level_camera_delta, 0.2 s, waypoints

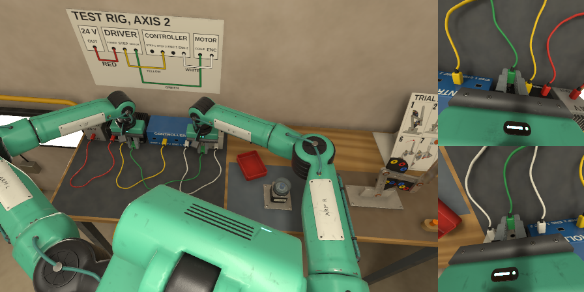R -26 820 624, 0 100 0, -100 0 5, 16. L -292 820 639, -1 100 -1, -100 -1 6, 16. Base. Camera 863, 3 79 62, 100 -4 0

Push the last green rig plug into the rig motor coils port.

R502500500501500500484 L501500500500500501484 B500499500
